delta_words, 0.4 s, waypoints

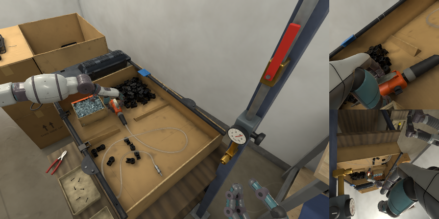R 198 442 158, -22 -20 95, -69 72 -2, 18, tips 21 39 153, 29 77 155, 6 77 154. L -311 821 812, 4 100 2, -85 4 -53, 43, tips 19 -29 153, 30 -92 155, 6 -93 155. Camera 853, 0 72 69, 100 0 0

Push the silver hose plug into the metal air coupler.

R left 1 up 1 open 1t500500500i500500500m500499500 L left 2 up 12 near 2 tipaway 0 open 3t501504500i500501500m500502500
